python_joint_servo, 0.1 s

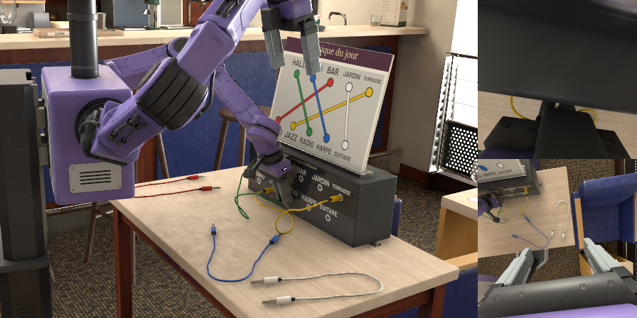R joints 161 65 67 95 49 157 -51, 398 -367 481, 25 3 -97, 25 -97 4, 94. L joints 110 7 52 86 72 66 -107, 573 22 54, 37 8 -93, 21 -98 0, 13. Torso joints 733. Base. Camera -89 -1396 644, 33 90 -30, 94 -34 3
right.servo_j([2.802, 1.142, 1.170, 1.653, 0.859, 2.737, -0.888])
right.gripper.move(0.094)
left.servo_j([1.920, 0.127, 0.911, 1.508, 1.254, 1.154, -1.862])
left.gripper.move(0.013)
torso.move(0.733)
base.move(0.000, 0.000, 0.000)

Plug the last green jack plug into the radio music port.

left.servo_j([1.922, 0.128, 0.908, 1.515, 1.251, 1.155, -1.854])
left.gripper.move(0.000)
